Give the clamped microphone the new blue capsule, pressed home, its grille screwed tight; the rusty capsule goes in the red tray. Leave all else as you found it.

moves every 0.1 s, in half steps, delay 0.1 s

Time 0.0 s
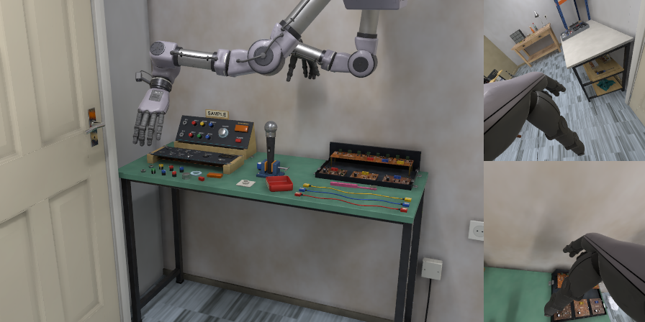C518 R554588792492599509573500568096t515488623i526605624m505606625r484606622l460602603e604566729 L428603629486599502515500599096t515512623i526395624m505394625r484394622l460398603e516547623

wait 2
Rr501490501l500498501
Rr504458494l505476507
Rr505437467l511447495
Rr503450447l512440467
Rr501479458l507463454
Rr500496480l501490466
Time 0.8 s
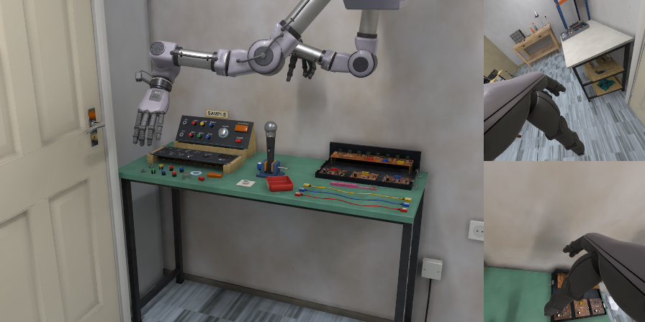C518 R554588792492599509573500568096t515488623i526605624m505606625r489540580l473539586e604566729 L428603629486599502515500599096t515512623i526395624m505394625r484394622l460398603e516547623

Rr500499493l499502485
Rr500500495l500501494
hold
Lr501511501l500502501
Lr504542494l505524507
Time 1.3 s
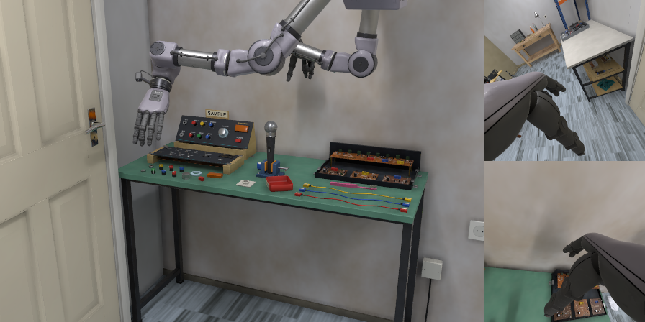C518 R554588792492599509573500568096t515488623i526605624m505606625r489540567l473538560e604566730 L428603629486599502515500599096t515512623i526395624m505394625r484394622l460398603e516547623

Lr505563467l511553495
Lr503550448l512560467
Lr501521458l507537454
Lr500504480l501510466
Lr500501493l499498485
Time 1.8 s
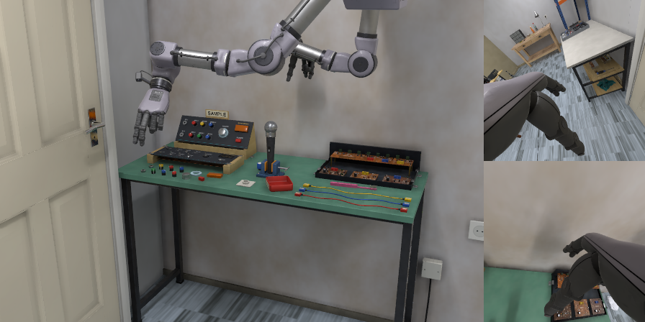C518 R554588792492599509573500568096t515488623i526605624m505606625r489540567l473538560e604566730 L428603629486599502515500599096t515512623i526395624m505394625r489460573l473464570e516547623

Lr500500495l500499494
Lr500499496 B500503497
B500510489
B501520478
B502531467
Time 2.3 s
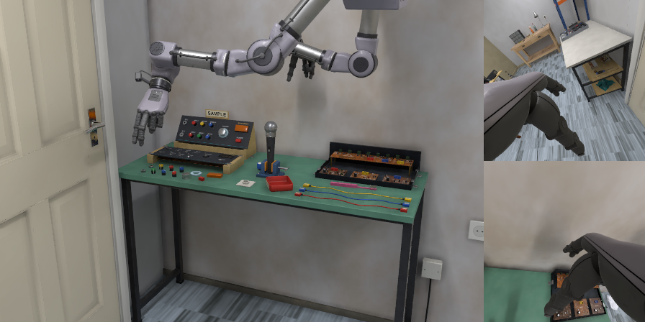C518 R555588791492599509575500566096t515488623i526605624m505606625r489540567l473538560e605566726 L426603630486599503517500599096t515512623i526395624m505394625r489460566l473462560e512547622

B503541457
B504549448
B505555440
B506561434
B507565429
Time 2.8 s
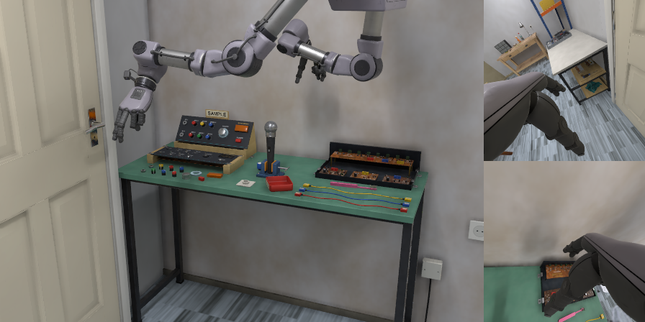C518 R567588773494599510587500549096t515488623i526605624m505606625r489540567l473538560e602566700 L406603643487599505537500593096t515512623i526395624m505394625r489460566l473462560e491547617

B507568427
B507570425
B507568426
B507567427
B506562432
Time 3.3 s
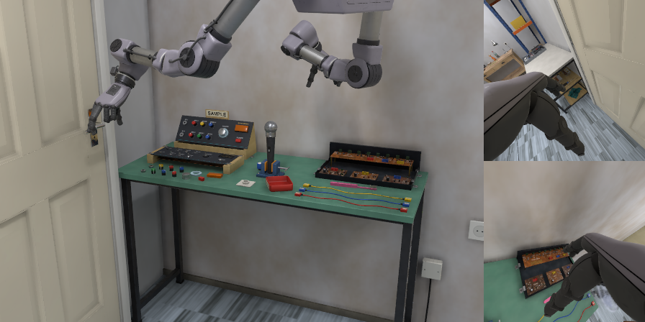C518 R575588749496599511596500527096t515488623i526605624m505606625r489540567l473538560e590566667 L387603662488599508559500581096t515512623i526395624m505394625r489460566l473462560e460547618

B506558437
B505551445
B504543453
B502534463
B501524474
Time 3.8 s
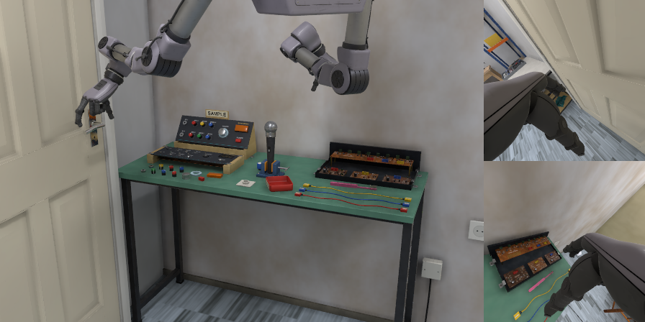C518 R577588728499599512600500506096t515488623i526605624m505606625r489540567l473538560e576566647 L375603682490599510574500567096t515512623i526395624m505394625r489460566l473462560e439547623

B500514485
hold
hold
hold
hold
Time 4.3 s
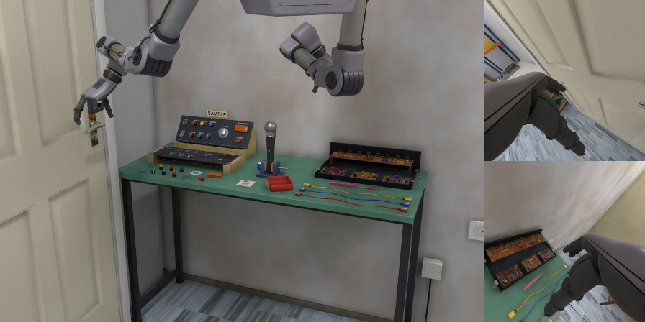C518 R577588725500599512600500502096t515488623i526605624m505606625r489540567l473538560e574566644 L374603686491599511577500564096t515512623i526395624m505394625r489460566l473462560e437547624

hold
R492504508t500501500i500499500m500499500 L500502500505500507500t500499500i500501500m500501500
R481508517499502503500t500504501i500496501m500495500 L503506501511502515500t500496501i500504501m500504500
R465512530499504507500t500507501i499493501m500492500 L506508499522504530500t500493501i499507501m500508500
R448516547498504510500t500509501i499491501m500490500 L506506498530506539500t500491501i499509501m500510500
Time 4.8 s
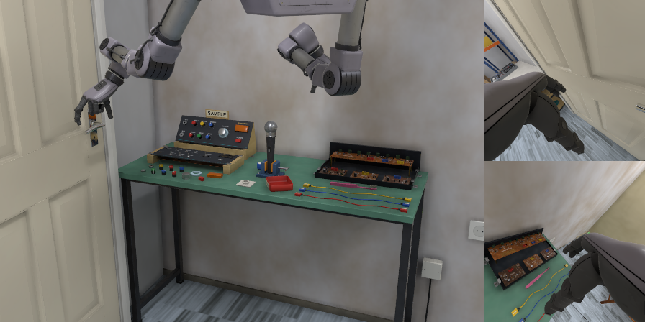C518 R573590728498599511600502501094t515492624i525601625m505602625r489540567l473538560e570566648 L374604686479596520577504563094t515508624i525399625m505398625r489460566l473462560e441552619

R425520563497506512500t500511500i499490500m500490500 L506504498521504528500t500489500i499510500m500511500
R403518577496508517500t500506500i500496500m500499500 L502500499509502511500t500489500i499510500m500511500
R384508585495508519500t500515501i500494501m500493500r500500498l500500498 Lt500489500i499510500m500511500
R375500585493508518500t500503500i500500499m500498500r500500499l500500499 Lt500490500i499510500m500511500
R375488578492508517500t500501500i500498500m500495500 Lt500489500i499510500m500511500
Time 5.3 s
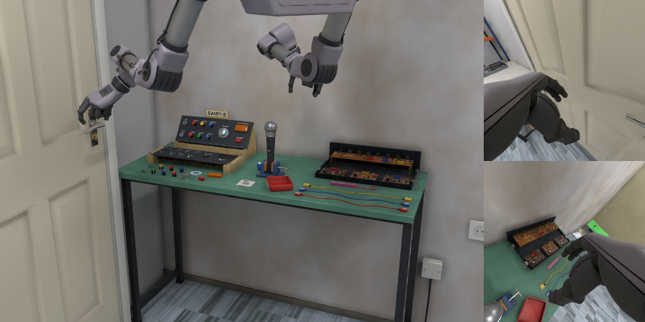C518 R546593748484599507599516494068t515508625i524590626m505591625r489540565l473538559e553558670 L374604686468590530578507562060t515491624i524416626m505416625r489460566l473462560e445556613

R384478568494506516500i500499499r500500501l500500501 Lt500489500i499510500m500510500
R403474549495504513500t501516499i500493500m500491499r500500499l500500499 Lt500487499i500505499m500506499r500500499l500500499
R422474536496504511500t500499500i500499500m500499500r500500501l500500501 Lt500502500i500501500m500501500r500500499
R449480522t500496500 Lt500502500i500502500m500501500r500500501
R471488513499502503500i500502500r500500501l500500501 Lt500499500i500502500m500501500r500500501
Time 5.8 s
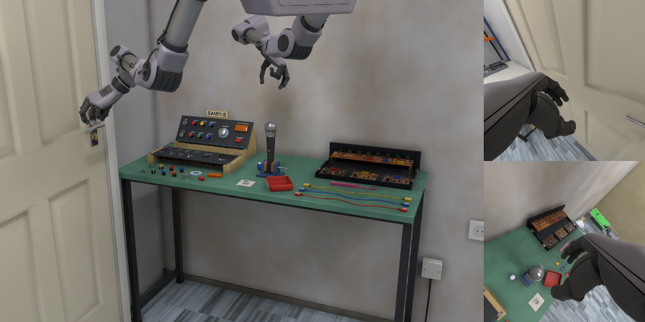C518 R522587761475597503596525488065t515508625i524588626m505587625r489540566l473538560e539543686 L374604686468590530578507562043t515483624i523424626m505424625r489460566l473462559e445556613

R489496505 Lt501476495i499511498m500510497r500500498l500500499
R496498502 Lt500499500i500501500m500501500r500500499l500500501
R500500500501500502500 Lt500505501l500500501
R500500500 Lr500500501
Li500498500r500500501
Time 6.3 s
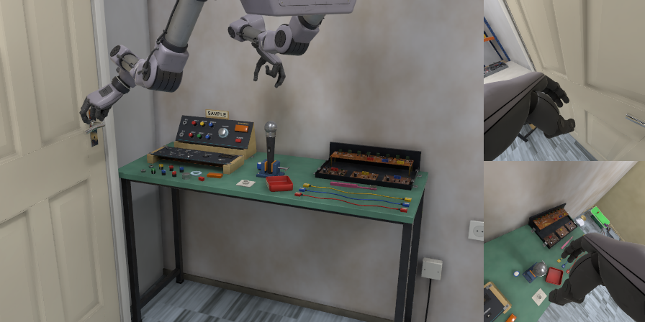C518 R520587761474597503596526488069t515505625i524588626m505589625r489540566l473538560e538541687 L374604686468590529578507562037t515479624i523427625m505427625r489460565l473462560e445556613

L496498502501500502500
L489496500507500506500
L480492498515498513500
L472488497522498521500
L466480497531500526500
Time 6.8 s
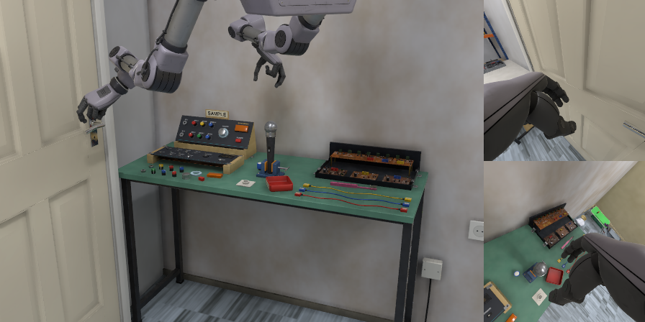C518 R520587761474597503596526488069t515505625i524588626m505589625r489540566l473538560e538541687 L370602686460584537577508564039t515480624i523426625m505426625r489460566l473462560e444556610

L461470500541502528500
L462462499547506532500
L470454502551514532500
L477446503554524533500
L483434507546534536500
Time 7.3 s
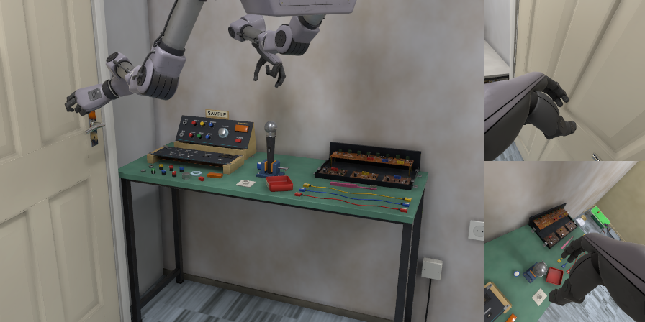C518 R521587761474597503596526488069t515505625i524588626m505589625r489540566l473538560e538541687 L361590688447547571581503558039t515480624i523426625m505426625r489460566l473462560e443558596

L498428512534546538500
L518428516524556540500
L539434516514564537500
L563450514507570532500
L579468507500572526500
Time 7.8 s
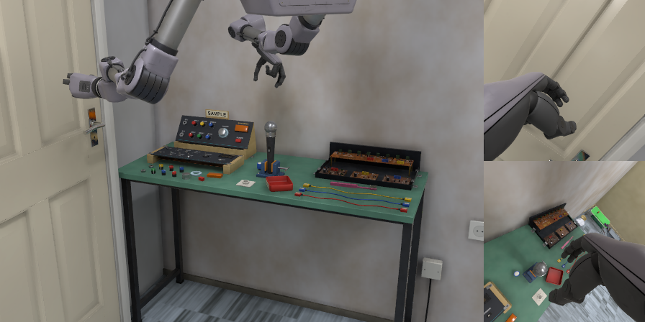C518 R520587761474597503596526488069t515505625i524588626m505589625r489540566l473538560e538541687 L369571693483517597596524512039t515480624i523426625m505426625r489460566l473462560e439555579

L595490498491574519500
L603506486484574513500e482474444
L602520473477570508500
L601532462469566505500
L593538453466560502500
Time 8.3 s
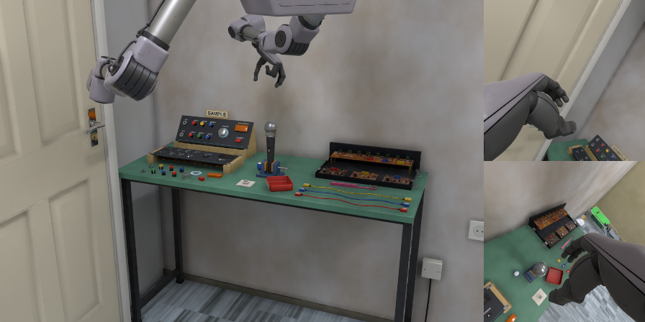C518 R521587761474597503596526488069t515505625i524588626m505589625r489540566l473538560e538542687 L398575688542533584580530448039t515480624i523426625m505426625r489460566l473462560e435549564

L581542445465554500500
L569542439465546500500
L554538439467538499500
L542532447470530500500
L529524457476524500500
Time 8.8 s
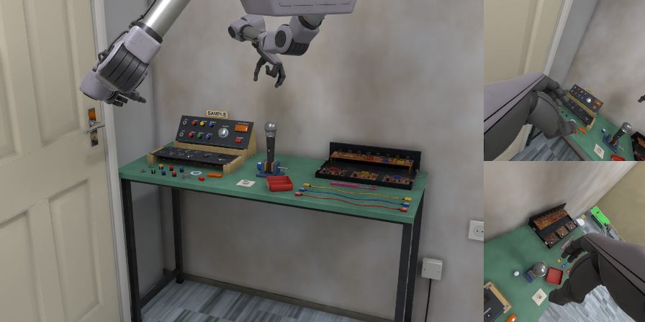C518 R520587761474597503596526488069t515505625i524588626m505589625r489540566l473538560e538542687 L416586671569554548553507416039t515480624i523426625m505426625r489460566l473462560e431542556

L519518468483516501500
L509510481489510500500
hold
L500500500
hold
